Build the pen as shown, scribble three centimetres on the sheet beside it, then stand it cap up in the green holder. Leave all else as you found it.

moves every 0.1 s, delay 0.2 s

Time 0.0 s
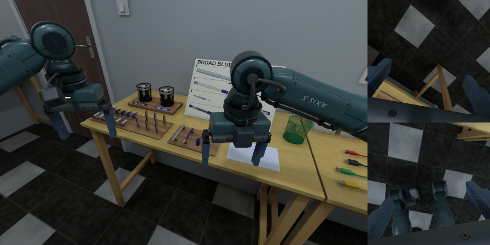C532 R528576321501600500600499503110e596544302 L440565334500600499400500496110e390542289

hold
B503501496
B512505487
B524510475
B535514464
B544518454
B551520446
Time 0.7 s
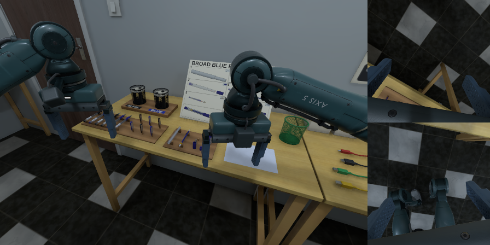C532 R528576321501600500600499503110e596544302 L440565334500600500400500496110e390542289

B557522441
B559522438
B558522439
B555520442
B550519448
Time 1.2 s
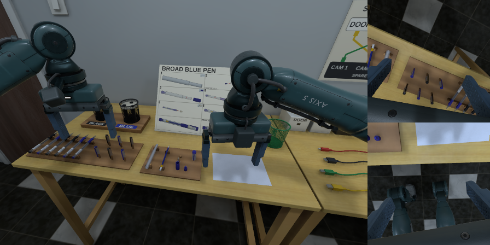C532 R528576321501600500600499503110e596544301 L440565334500600499400500496110e390542289

B541516456
B532513466
B521509477
B509504489
hold
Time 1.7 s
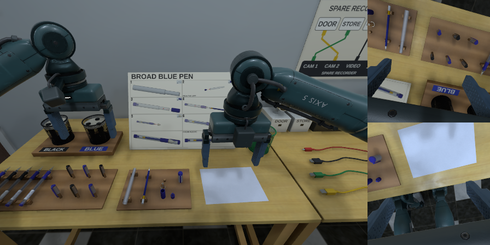C533 R528576321501600499600499503110e596544301 L440565334500600499400500496110e390541289

hold
hold
hold
hold
L502503499500511500460e497494497
L505507499500523500460e497487496
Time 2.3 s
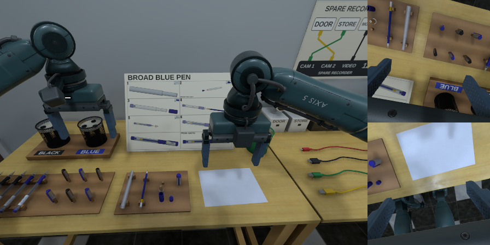C532 R528576321501600500600499503110e596544302 L440565334500600499400500496110e390542289

L508510498500536500460e496481494
L509513498500546500460e497484495
L510514498500551500460e500492499
L511516498500552500460
L512515498501552500462
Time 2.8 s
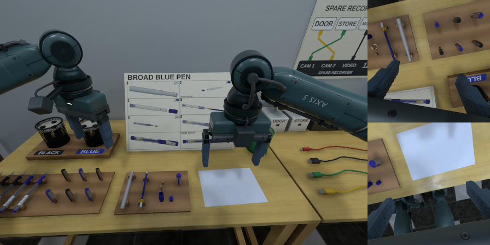C532 R528576321501600500600499503110e596544302 L443570334500600499416500554078e389535287

L511515497501553500500
L511516497499553499500
L511519497498552498500e502509503
L511521497497552496500
L511521496496552496500
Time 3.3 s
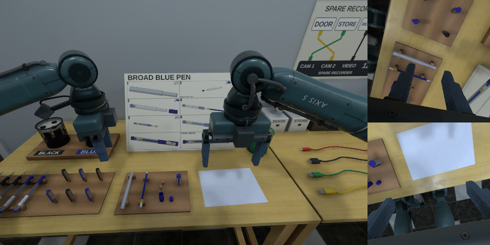C532 R528576321501600500600499503110e596544302 L449579332501600499501501600035e390540290

L512522496496552496500
L511522496496552495500
L510522496496552495500e509510507
L509520496496549496500e511508508
L508516497497540497500e510508507
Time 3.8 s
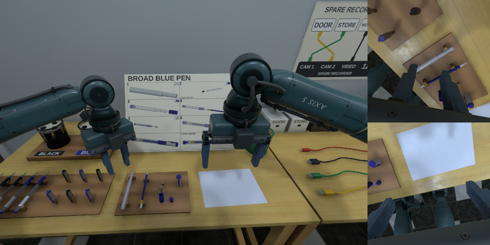C532 R528577321501600500600499503110e596545302 L455592330504599488584503554035e394548293

L506512498498528497500e506506504
L503507499499515498500
hold
hold
hold
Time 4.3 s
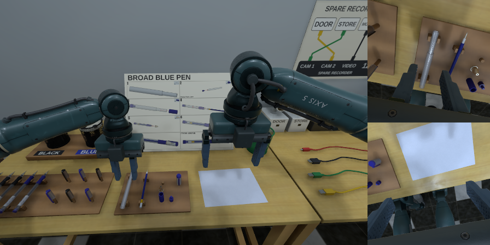C532 R528576321501600500600499503110e596544302 L459598329501598482600500502035e398550295

L499512500500499500500
L498525500500498500500
L499526500500498500500
L499519500
L500511499
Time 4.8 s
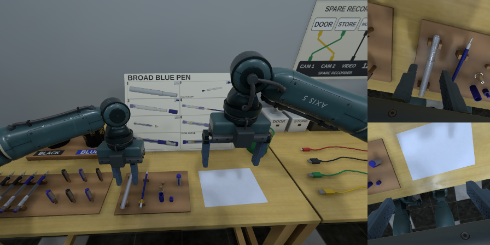C532 R528576321501600500600499503110e596544302 L458605329501598483600500504035e397554294

hold
hold
L500500500500500500464
hold
hold
hold
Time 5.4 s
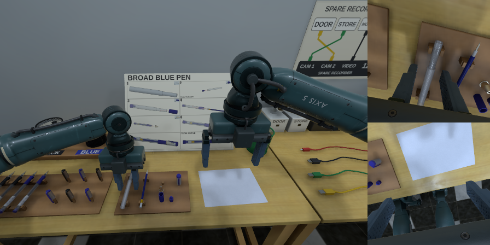C532 R528576321501600500600499503110e596544302 L458608329501598483600500504029e397555294

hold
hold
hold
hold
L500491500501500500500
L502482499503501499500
